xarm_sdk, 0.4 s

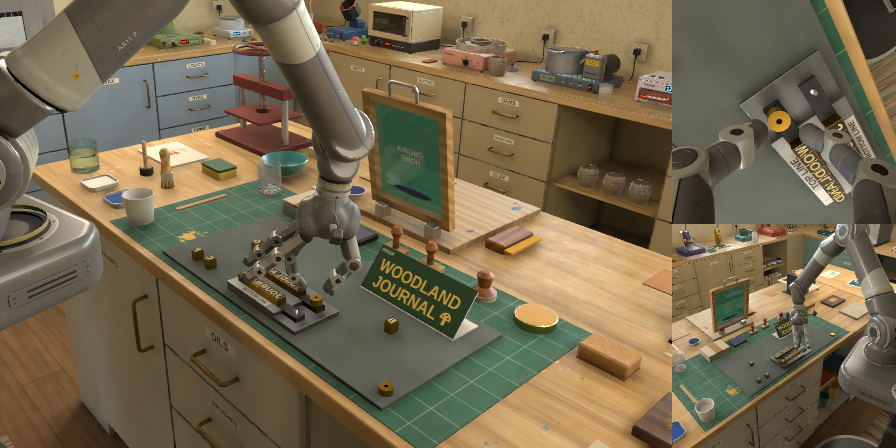R 517 -181 79, -10 12 -99, -65 74 15, 28, tips 0 -27 176, 30 125 157, 0 24 178, -30 125 157. Base. Camera -332 -832 693, 74 53 -42, 59 -81 2
arm.set_servo_cartesian([517.4, -181.0, 78.7, 171.1, 0.1, -138.8])
arm.set_gripper_position(155)
arm.move_thumb(0.0, -26.7, 176.0)
arm.move_index(30.3, 125.0, 156.8)
arm.move_middle(0.0, 24.5, 178.3)
arm.move_ring(-30.3, 124.7, 156.7)
base.move(0.0, 0.0, 0.0)

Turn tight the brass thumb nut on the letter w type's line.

arm.set_servo_cartesian([517.2, -181.5, 53.1, 171.1, 0.1, -136.3])
arm.set_gripper_position(156)
arm.move_thumb(0.0, -26.8, 175.3)
arm.move_index(30.3, 124.9, 156.9)
arm.move_middle(0.0, 24.8, 178.7)
arm.move_ring(-30.3, 124.8, 156.6)
